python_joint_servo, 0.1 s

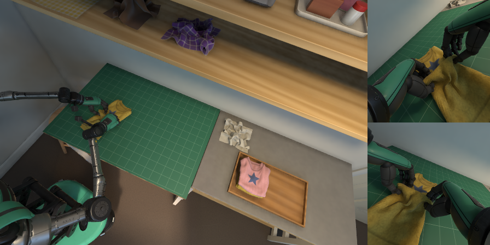R joints 48 29 -47 99 21 -64 57, 606 -56 37, 17 27 -95, 98 -4 17, 3, tips 18 43 122, 22 62 126, 4 61 125, -12 56 122, -27 58 109. L joints 83 33 -89 77 77 -37 25, 631 37 20, -4 -25 -97, -89 44 -8, 20, tips 16 -34 121, 20 -67 124, 4 -71 124, -12 -70 122, -28 -72 109. Torso joints 229. Base. Camera 335 -592 1007, 46 16 -87, 51 -85 12
right.servo_j([0.833, 0.498, -0.826, 1.725, 0.367, -1.111, 0.988])
right.gripper.move(0.003)
right.move_thumb(0.018, 0.043, 0.122)
right.move_index(0.022, 0.062, 0.126)
right.move_middle(0.004, 0.061, 0.125)
right.move_ring(-0.012, 0.056, 0.122)
right.move_little(-0.027, 0.058, 0.109)
left.servo_j([1.456, 0.568, -1.562, 1.342, 1.336, -0.640, 0.429])
left.gripper.move(0.020)
left.move_thumb(0.016, -0.034, 0.121)
left.move_index(0.020, -0.067, 0.124)
left.move_middle(0.004, -0.071, 0.124)
left.move_ring(-0.012, -0.070, 0.122)
left.move_little(-0.028, -0.072, 0.109)
torso.move(0.229)
base.move(0.000, 0.000, 0.000)

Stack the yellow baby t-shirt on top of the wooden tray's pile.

right.gripper.move(0.000)
right.move_thumb(0.018, 0.059, 0.114)
right.move_index(0.021, 0.047, 0.120)
right.move_middle(0.005, 0.055, 0.122)
right.move_little(-0.027, 0.058, 0.110)
left.servo_j([1.451, 0.569, -1.561, 1.343, 1.329, -0.630, 0.431])
left.gripper.move(0.000)
left.move_thumb(0.017, -0.047, 0.117)
left.move_index(0.020, -0.059, 0.122)
left.move_middle(0.004, -0.065, 0.123)
left.move_ring(-0.012, -0.066, 0.122)
left.move_little(-0.028, -0.068, 0.109)
